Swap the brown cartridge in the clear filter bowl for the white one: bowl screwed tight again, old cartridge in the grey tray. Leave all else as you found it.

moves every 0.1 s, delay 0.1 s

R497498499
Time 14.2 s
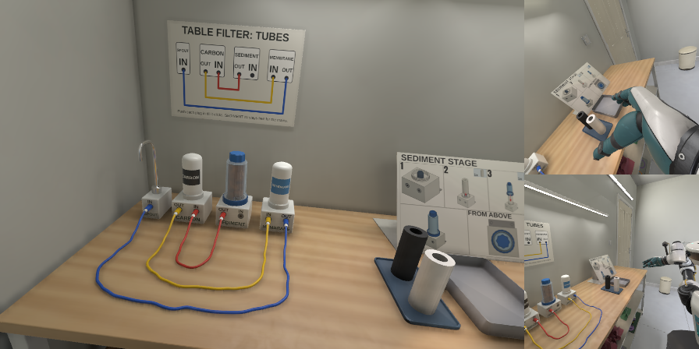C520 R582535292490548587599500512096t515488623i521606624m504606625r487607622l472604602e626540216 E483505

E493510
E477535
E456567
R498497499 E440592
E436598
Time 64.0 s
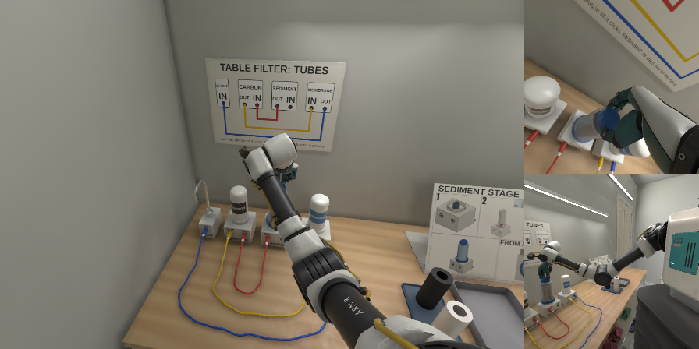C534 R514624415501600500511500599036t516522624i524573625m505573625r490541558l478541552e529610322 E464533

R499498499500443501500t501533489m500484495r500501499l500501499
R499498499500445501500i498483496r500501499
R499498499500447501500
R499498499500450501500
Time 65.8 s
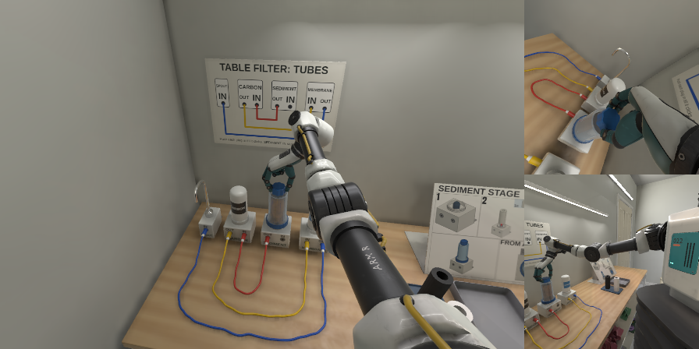C534 R514623415500600500401500512037t515521624i524572625m505572625r490542556l478542551e534579337 E464533

R498498498501506499500t500499500i500501500m500501500r500499500
R499498498500512499500t500498500i500503500m499503500r500499500
R500498498500520500500t500497500i500505500m500505500
R500499498500528500500t501493499i500509500m500509500r500500503l501498502
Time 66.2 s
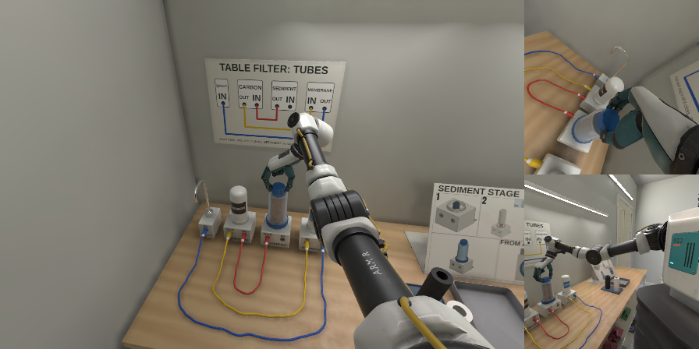C534 R514623416501600500402501519041t515517625i524573625m505573625r490542556l478542551e537585335 E464533

R500499496500536500500i500505500m501505500r500499504l500499503
R500498497500543500500t500497500r500499508l501498506
R499498497501548500500t500501500l500500504
R499498498501553500500
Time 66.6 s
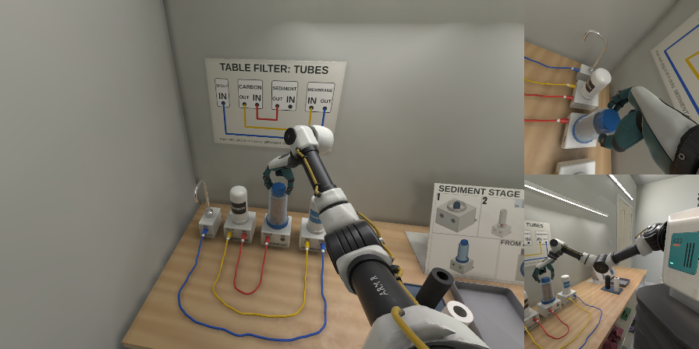C534 R514623415501600500427501568054t515511624i524580625m506580625r490541562l478540555e546603326 E464533

R498499498500554500500r500500502l500500502
R499498499500555500500r500500502
R499498499500556500500
R500498499500556499500l500500501
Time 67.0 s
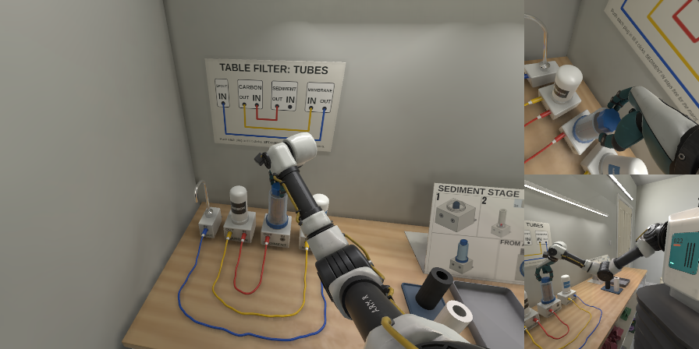C534 R514623415500600500482500598052t515513624i524580625m506580625r490541565l478540558e539609322 E464533

R499499499500556499500
R499498498500556499500
R499498498500553499500
R500497498499548499500l501499501
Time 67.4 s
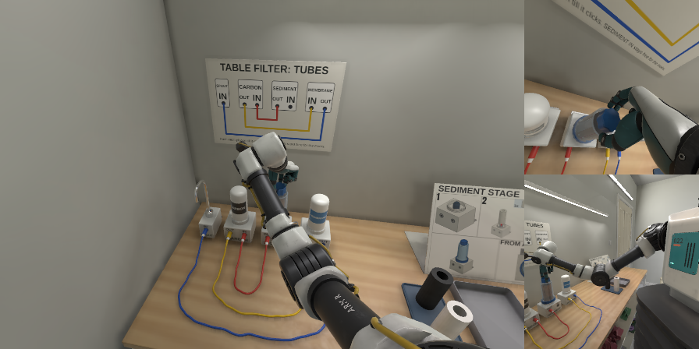C534 R514623415499600501563500577052t516513624i524580625m506580625r490541566l478540559e517604324 E464533

R500498498499542499500
R500497498499534499500
R499498498500528499500
R500497498500523499500
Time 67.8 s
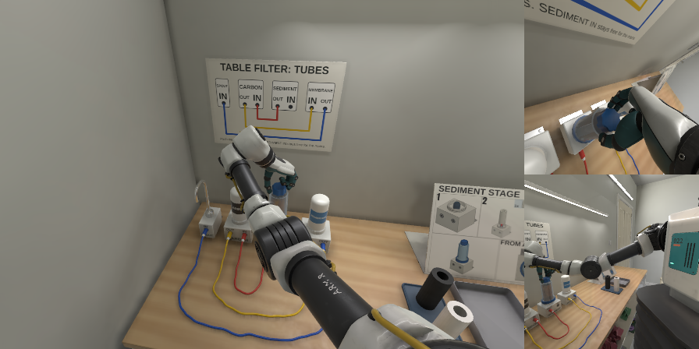C534 R514624415500600500592500538052t516513624i524580625m506580625r490541566l479539560e509592328 E464533

R500498497500514500500
R500497497500506500500
hold
hold
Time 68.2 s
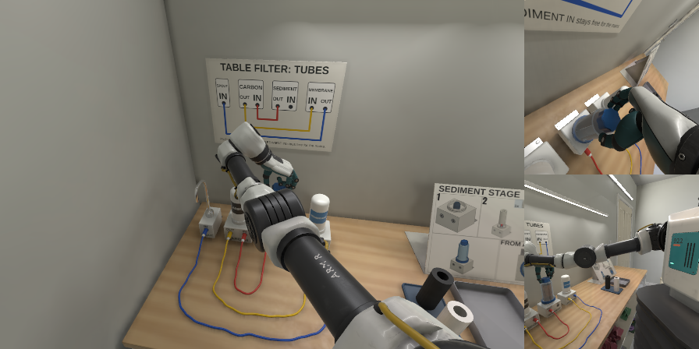C534 R514623415500600500599500517052t516513624i524580625m506580625r490541566l479539560e505580331 E464533

hold
Rt499511500i500489500m500489500
Rt499512500i500488500m500488500
Rt500511500m500493500
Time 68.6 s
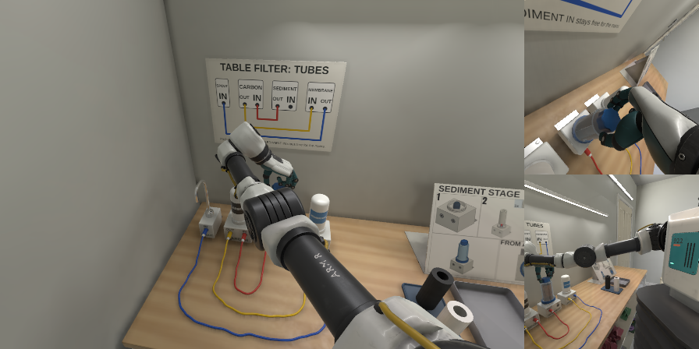C534 R514623416500600500599500517043t515517624i524575626m506576626r490541566l479539560e505579331 E464533

R499498497500498500500t501508499i499497499m500497498r500500499l500500499
R499498497500490500500t503526493i498490497m499489495r500500497l500500498
R499498497500482500500t504540484i497481494m499481492l500500497
R500498497500476500500t504539484i498479494m499480492r500500497
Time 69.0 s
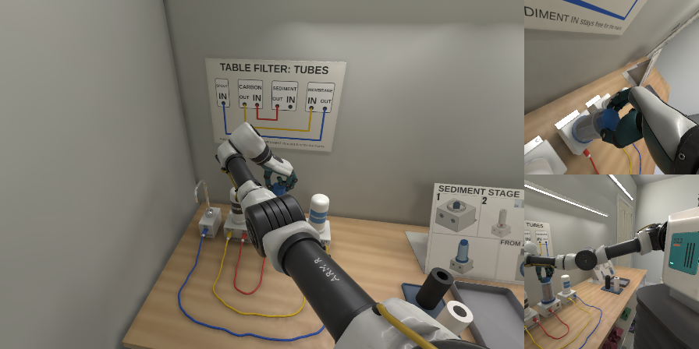C534 R514623415500600500597500525037t516522624i523574625m506574625r490541565l479539558e506583331 E464533

R500498498500469500500t503541483i498474493m500476492r500500497l501501497
R500497498500463500500m500476491
R501498498500455500500r499500497l501501498
R500498498500448501500t502540483i497476493m499478491r499500497l500500498
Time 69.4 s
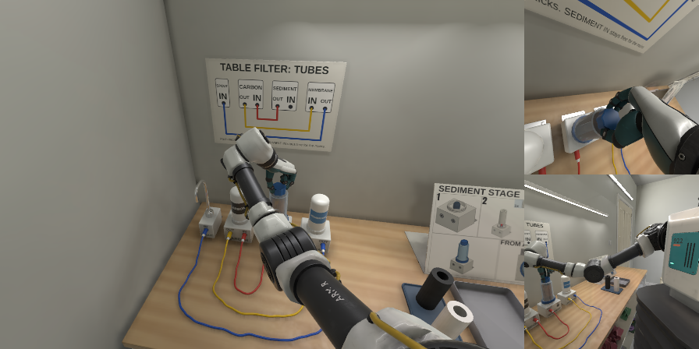C534 R514623415500600500577500564036t516522624i524574626m506573625r491541561l479540555e513599326 E464533

R500498498500442501500t502538485i497478494m499479493l500500498
R500498498500440500500t501535487i497479494m499481493r500501497l500500498
R500498498500440500500t501534488i498480495m500482494l500501498
R500497498500440501500t501533489i498481495r500501498
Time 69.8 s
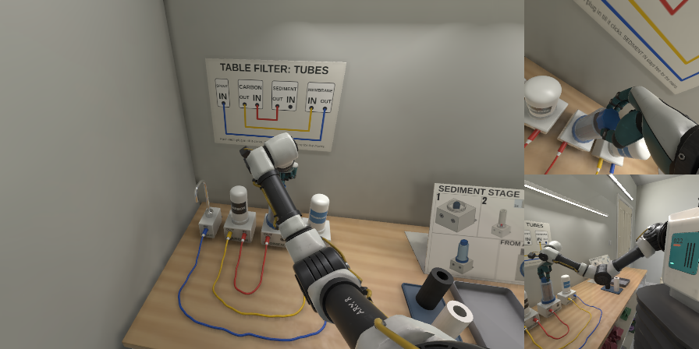C534 R514623415501600500509500600036t516522624i524574626m505573625r490541558l479540553e530610322 E464533

R500497498500441501500t501532489m500483494r500501498
R500496498500444501500t501531489r500501499l500501499
R499495498500449501500i498482495
R499495499500456501500
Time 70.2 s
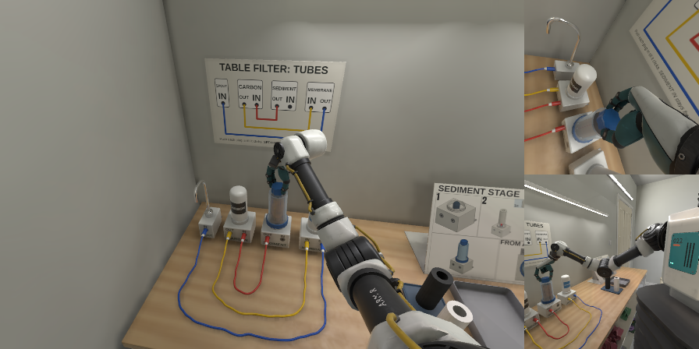C534 R514623415501600500429501571037t515522624i524573625m506573625r490542556l478542551e545602326 E464533

R499494498500466501500t501533489i498481495r500501499
R500494498500481501500t502536487m500482494
R500495498
hold
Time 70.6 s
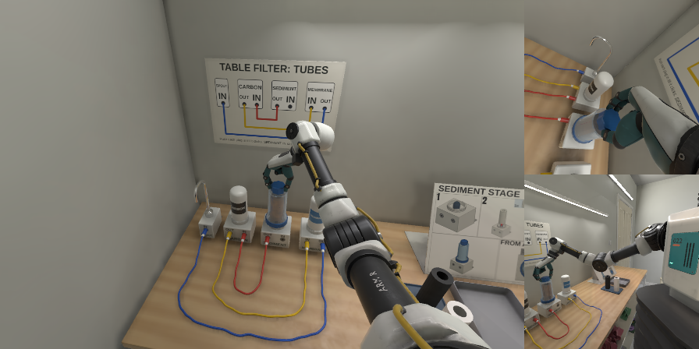C534 R514622415500600500411500545037t514521624i524573625m506573625r490543556l478542551e544596330 E464533

hold
hold
Rt504535488
hold
R500497499
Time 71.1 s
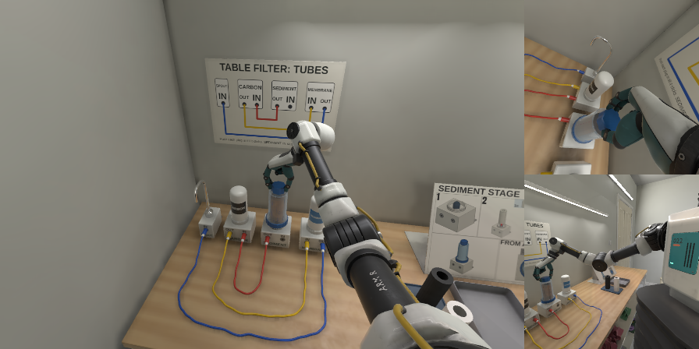C534 R514622415500600500411500546037t514521624i524573625m507573625r490543556l478542551e543595330 E464533

hold
hold
hold
R500494498500502500500
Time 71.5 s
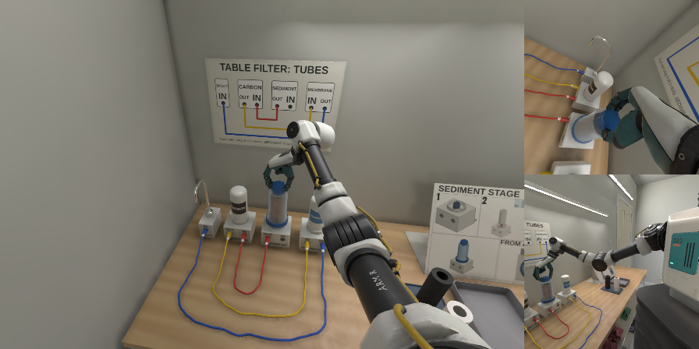C534 R514622416500600500411500546037t514521624i524573625m507573625r490543556l478542551e543595330 E464533

R500488498500503500500t504534488m499483494
R500481498500505500500
R500475498500507500500
R500468498500509499500
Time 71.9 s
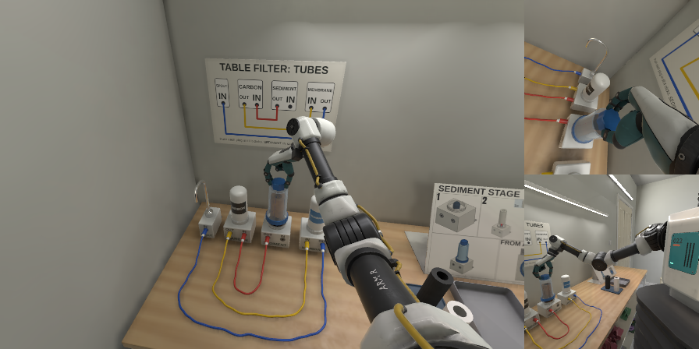C534 R514616415500600500414500551037t514521624i524573625m506573625r490543556l478542551e544594331 E464533

R500462498500510500500
R499456498500512500500t505535488m499482494
R499453498500514500500
R499451496500515500500
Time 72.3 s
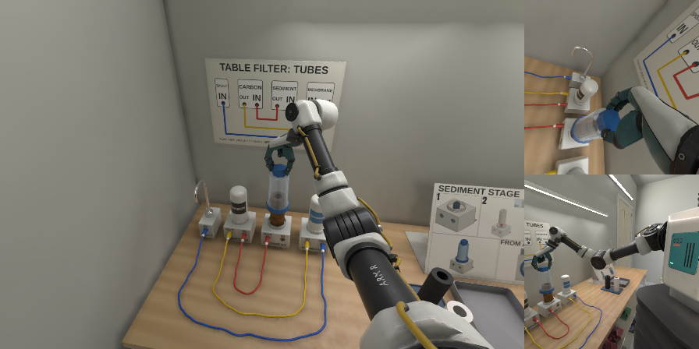C534 R514601416500600500424500564037t515521624i524573625m506573625r490543556l478542551e542590332 E464533

R501453491500515500500
R503466477500516500500
R506480462500517499500
R509495450500518499500
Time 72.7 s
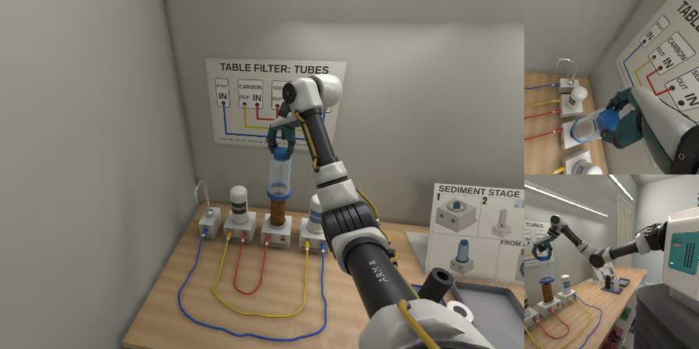C534 R515588410500600500438500578037t515521624i524573625m505573625r490543556l478542551e542589333 E464533

R510503444500519500500
R508518446499520500500
R506532454499520500500
R503546468499518500500
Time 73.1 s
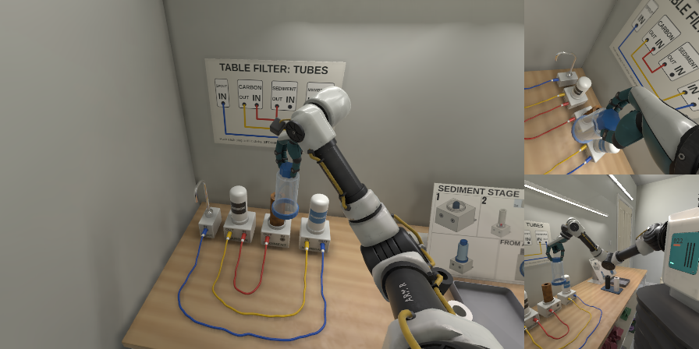C534 R519594389501600501464499593037t515521624i524573625m505573625r490543556l478542551e567599321 E464533

R501554481499517500500
R500559490499517500500
R499560494499519500500t502535488m501483494
R499557496499519500500
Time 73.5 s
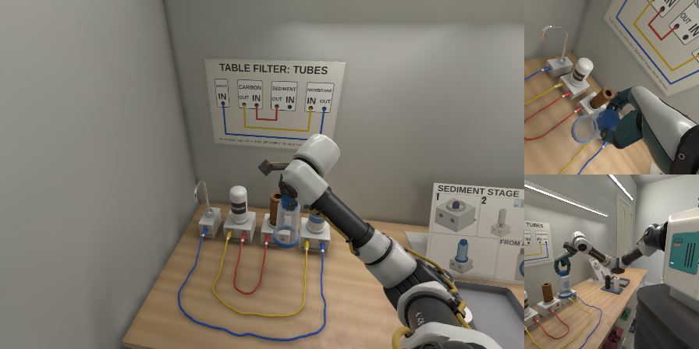C534 R519614383500600500484500599037t515521624i524573625m505573625r490543556l478542551e571608312 E464533

R499553497500519500500
R499547498500517499500
R499539499500515499500
R500531499500512499500
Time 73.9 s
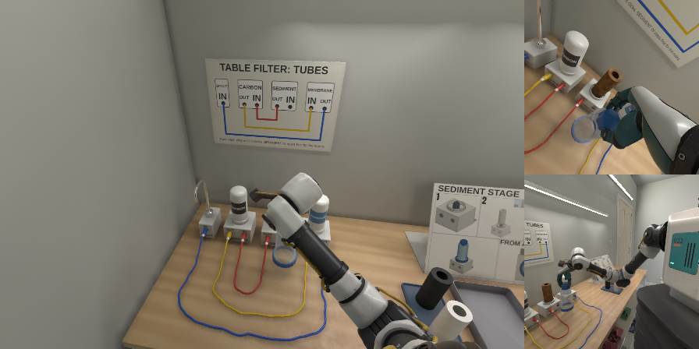C534 R519634383500600500509500600037t515521624i524572625m507573625r490543556l478542551e559624301 E464533

R500524499500509499500
R500514499501506500500t503534488i497483495m499484494
R499508499500504500500
R499502499
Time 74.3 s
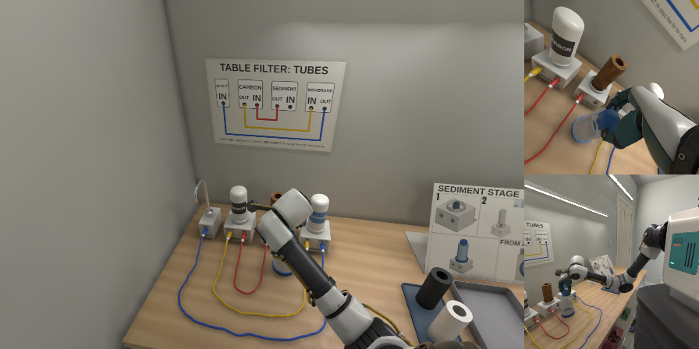C534 R520644383500600500521500598037t515521624i524573625m507573625r490543556l478542551e553629296 E464533

Rt504536487i498482495m499483494
Rt504537486i498481495m499482494
Rt504538486
hold
R499498499t504537486
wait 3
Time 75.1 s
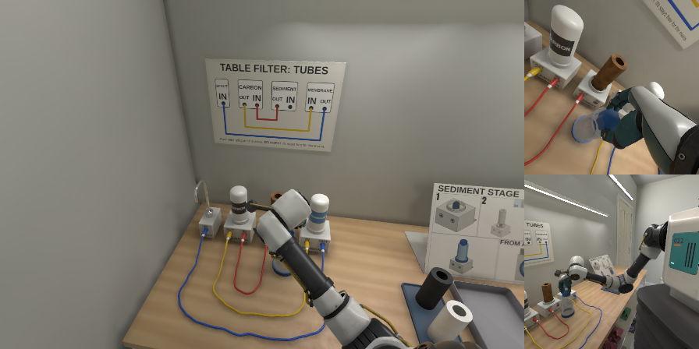C534 R519644383500600499522500598037t515521624i524573625m507573625r490543556l478542551e551630296 E464533

R500499499t503529491i499485497m499486496
R500500499501500500500t501510498i500495499m500495499
Rt500499500i500501500m500501500
R500499498t500497500i499503500m500503500
R500495499t500496500i499505500m500505500
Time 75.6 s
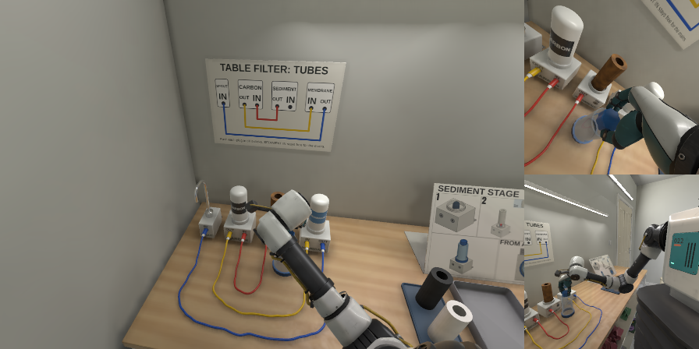C534 R519644383500600500522500598040t515519624i524574625m507574626r490543556l478542551e552630296 E464533

R500488499t500483500i499517500m500517500r500498504l500498504
R499477500t500484500i500515500m500515500r500499503l500499503
R500468501500500501500t500490500i500509500m499509500r500498507l501498506
R501461510501501506500r500499504
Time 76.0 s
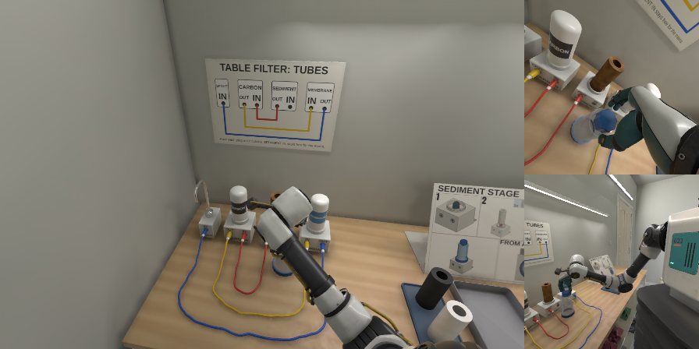C534 R520640383500600500522500598066t515507625i523588626m507588626r490541558l478540553e552629297 E464533

R504460521503502513500t500501500l500500503
R507469534505504520500i500499500r500500502l500500502
R509482542507505525500r500500502l500500502
R508494545507505527500l501499502
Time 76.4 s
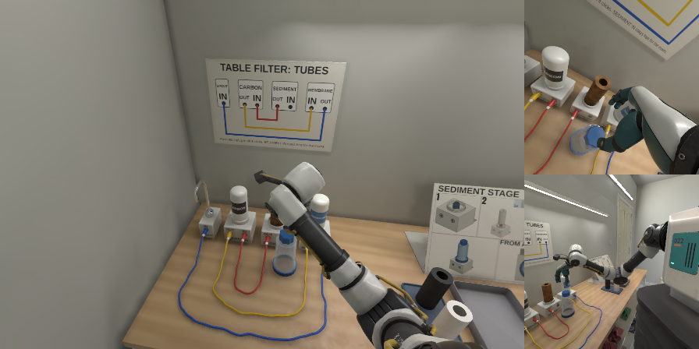C534 R521626393481598505525500597069t515505624i523589626m506589626r490540563l478540558e567615308 E464533

R506500545508505527500r500500502
R498511539508504523500r500500502
R490523533507503518500
R483529521504502510500
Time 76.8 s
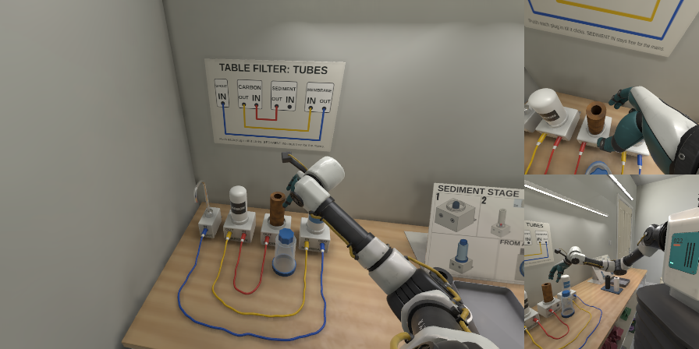C534 R520627410450585516531500595069t515505624i523589626m506589626r490540566l479539559e569612309 E464533

R483528511
R486520504
R491513501
hold
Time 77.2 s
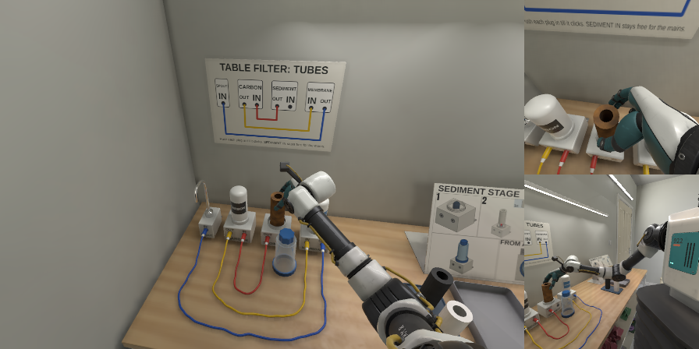C534 R516637415446582518532500595069t515505624i523589626m506589626r490540566l479539559e561617308 E464533

hold
hold
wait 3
R499499499
hold
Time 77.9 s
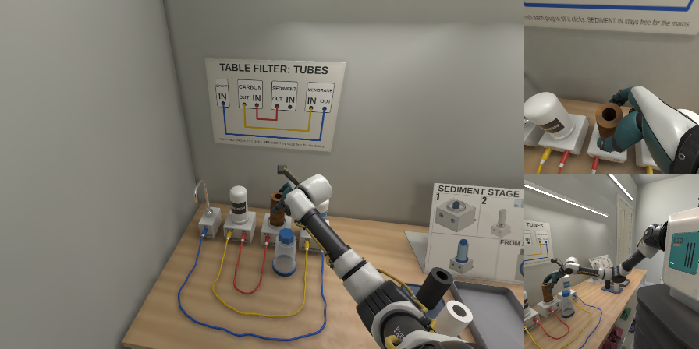C534 R515638416446582518532500595069t515505624i523589626m506589626r490540566l479539559e560618308 E464533

R499499499
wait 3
Rt500512500i500489500m500488500
hold
Rt500511500i500489500m500488499
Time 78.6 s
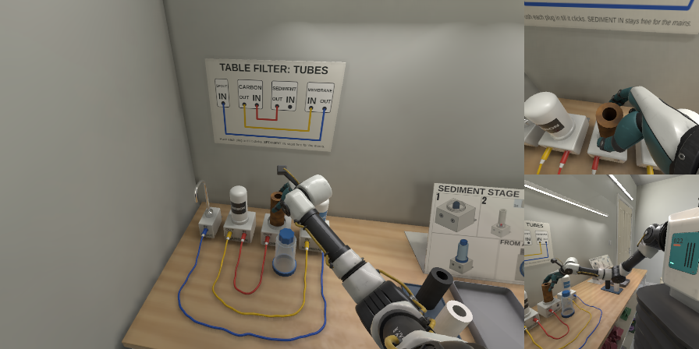C534 R514639416446582518532500595065t515506624i523587626m506587626r490540566l479539559e559619308 E464533

Rt500510500i500489500m500489499
Rt500497500i500495500m500499500
Rt500506499i500497499m500497499
Rt502525495i499491498m500490497r500500498l500501498
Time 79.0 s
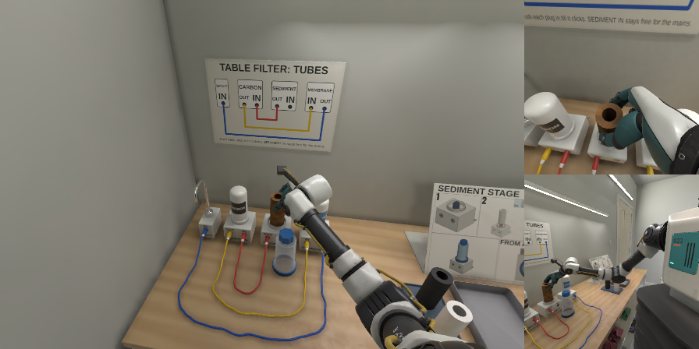C534 R514639416446582518532500595046t515514625i524575626m506576626r490540566l479539559e559619308 E464533

R499497499500499500500t504542487i498483495m500482493r500500497l500500497
R499494499t504544484i498479494m499479492
R500488499500500500500t504545483i498476493m499476491r500500497l501500497
R500480498i498477494r500500497
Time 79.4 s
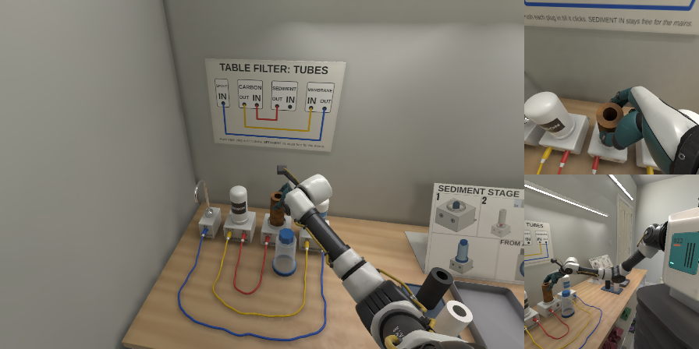C534 R514638416446582518531500595043t515517624i524574625m506576625r491540563l479539557e559618308 E464533

R500472498l501501498
R499462499r500500497l500500498
R499454499500500499500
R499448499t504543484m500477492r499500497l500500498
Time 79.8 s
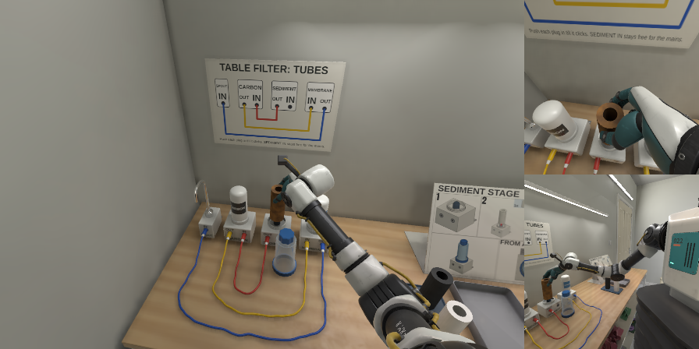C534 R514629415446582518532500595042t515518624i524574625m506576625r491540560l479540554e561615311 E464533

R499446499499500498500
R499449499499500498500t504542485i497478495r499501498
R499456499t504541485l500501499
R499467498500500499500
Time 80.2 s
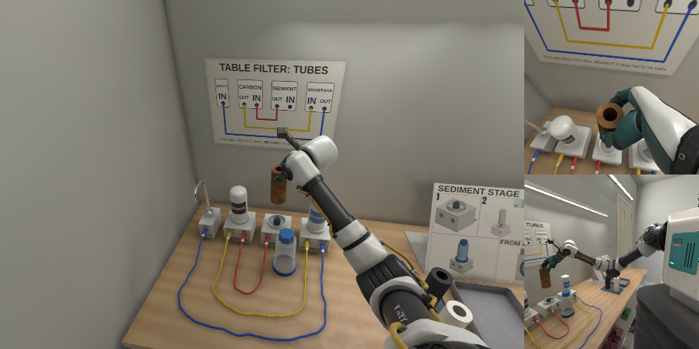C534 R514607416448584517532500595043t515517624i524574625m507576625r490540558l479540552e559607319 E464533

R500475498500500499500t504540486i497479494m499479493r500501499l500501499
R500485498t504539487i497480495r500501499l500501499
Rt504538488m499480494r500502499
Ri498481495
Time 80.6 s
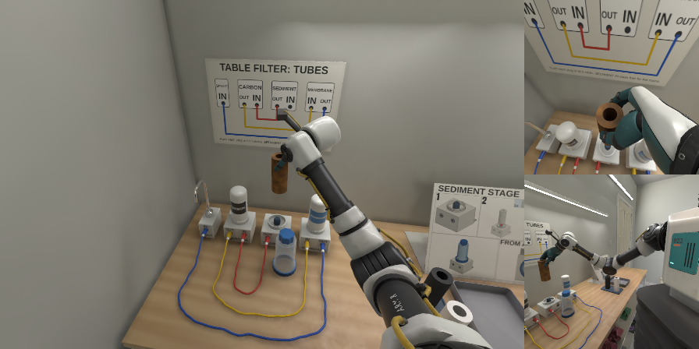C534 R514599415449584517532500595043t515517624i524574626m506576625r490541557l478541551e557605321 E464533

hold
hold
Rt503537488 B497500496
B490500485
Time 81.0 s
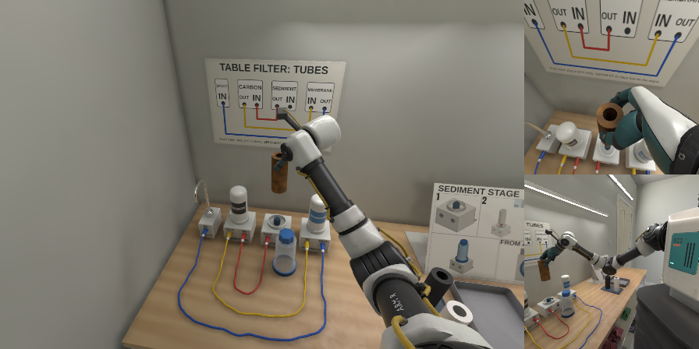C534 R514599415449584517532500595043t516517624i524574626m506576625r490543556l478541551e557605321 E464533

Rt503536488 B479500470
B468500454
Rt503537488 B458500441
Rt503539487i498481495 B453500433
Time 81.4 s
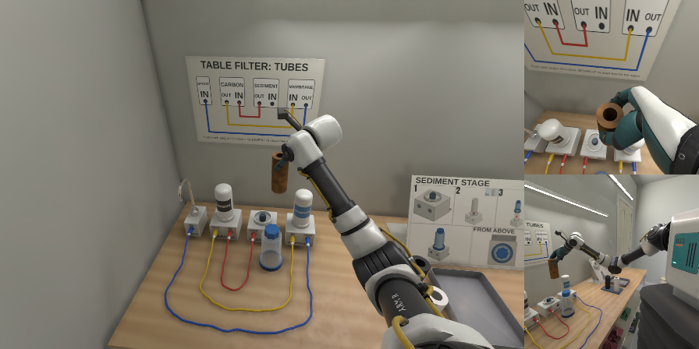C534 R515600414449584517532500595043t516517624i524574626m506575625r490543556l478541551e561605318 E464533

B449500428
B449501427
B451501429
B456501437
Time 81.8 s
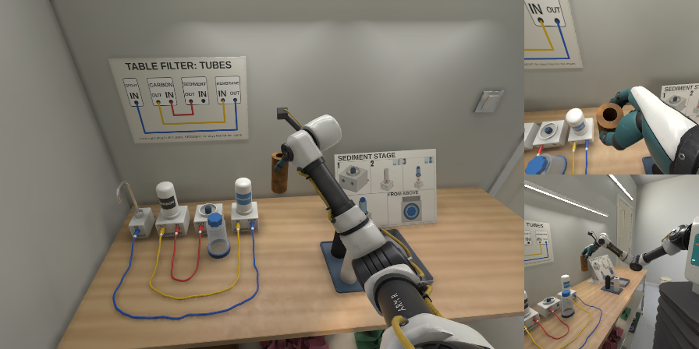C534 R514599415449584517532500595043t515517624i524574626m506575625r490543556l478541551e557605321 E464533

B464500448
B474500463
R497500503500500499500 B486500479
hold
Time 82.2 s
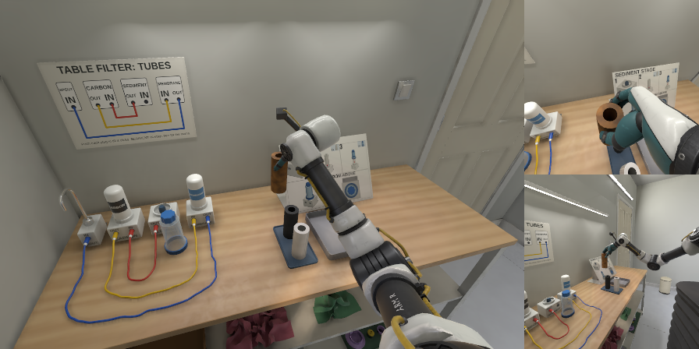C533 R514598416448584518532500595043t515517624i524574626m506575625r490543556l478541551e555605323 E464533

hold
hold
hold
hold
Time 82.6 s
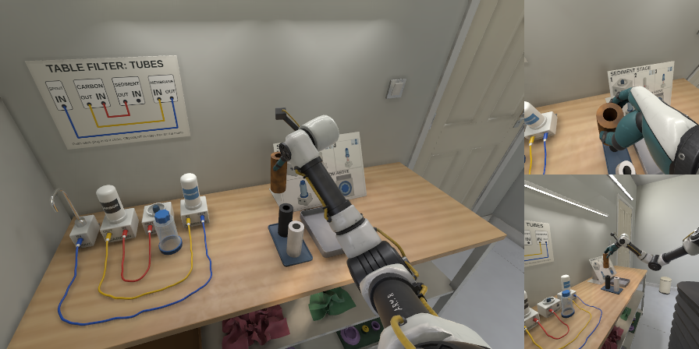C534 R514599415449584517532500595043t515517624i524574626m506575625r490543556l478541551e558605321 E464533

hold
hold
hold
hold
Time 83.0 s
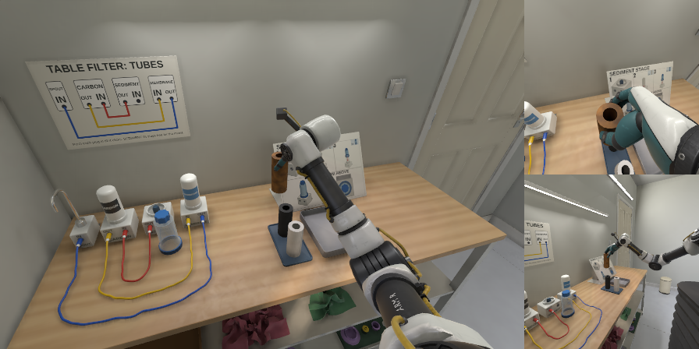C534 R514599416449584517532500595043t515517624i524574626m506575625r490543556l478541551e557605322 E464533

R505503499500502500500
R513508499500505500500
R521513499500508500500
R526517500500511500500
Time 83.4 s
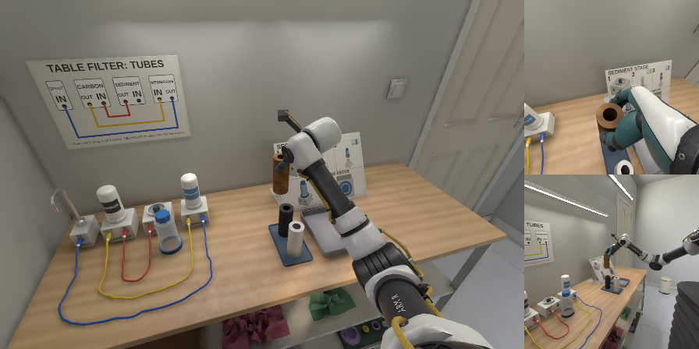C534 R517601416450584519535500594043t515517624i524574626m506575625r490543556l478541551e560605320 E464533

R531523501500514500500
R536528502500516500500
R541531502500517500500
R544533502500518500500
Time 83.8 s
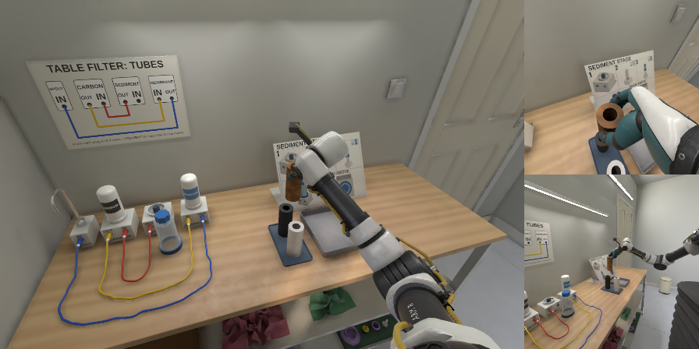C534 R529610417454584527551500586043t515517624i524574626m506575625r490543556l478541551e569606315 E464533

R545535502500519499500
R545536502500520499500
R544537502500519500500
R541538502500518500500
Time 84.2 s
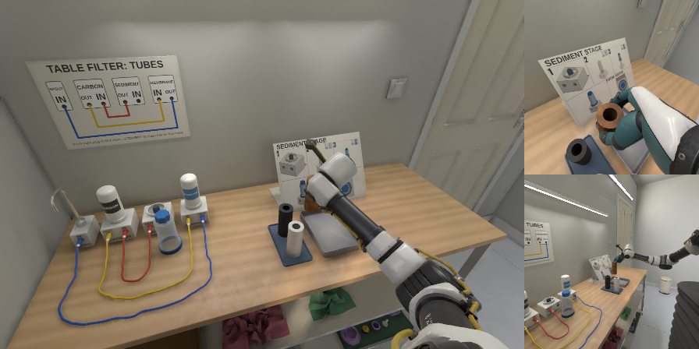C534 R547625419462585538571500570043t515517624i524574626m506575625r490543556l478541551e576606310 E464533

R534540502500515500500
R526542501500512499500
R517540500500508499500
R509536499501505500500
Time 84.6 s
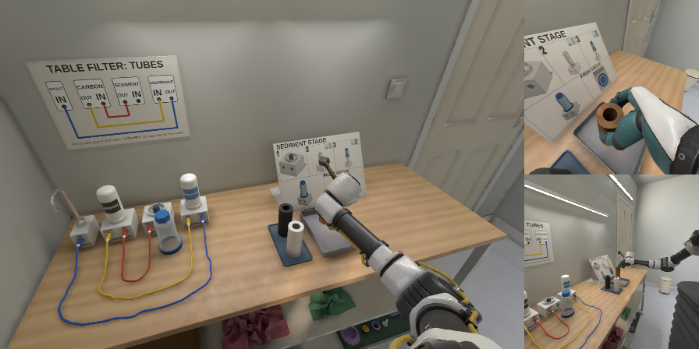C534 R563644421472585545585500553043t515517624i524574626m506575625r490543556l478541551e573612306 E464533

R503527499501502500500
R501521499
R500512499
R500507499
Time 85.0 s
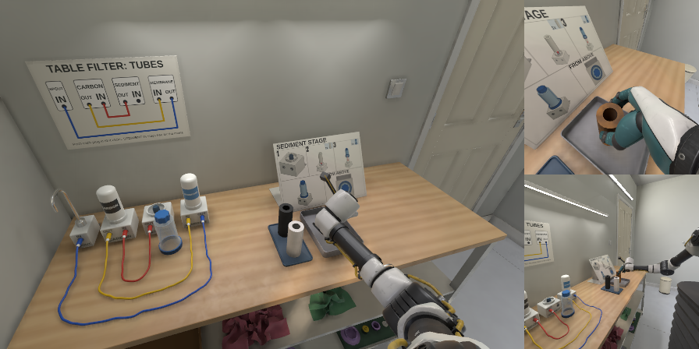C534 R564654421473584546586500550043t515517624i524574626m506575625r490543556l478541551e570616305 E464533

hold
hold
hold
Rt502531492i498485497m500485496
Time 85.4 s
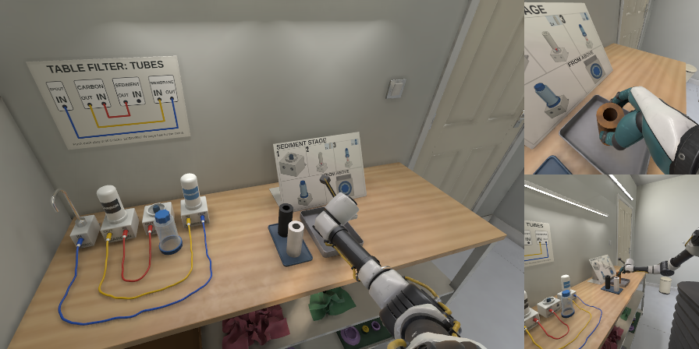C534 R565656421473584547586500550043t515517624i524574625m506575625r490543556l478541551e569616305 E464533

Rt500511499i499495499m500495499
Rt500499500i500501500m500501500
Rt500497500i500503500m500503500
Rt500496500i500505500m500505500
R499499498t500485499i500517499m500517499r500500503l500500503
R500493497t500483499i500518499m500517499r500499504l500499503
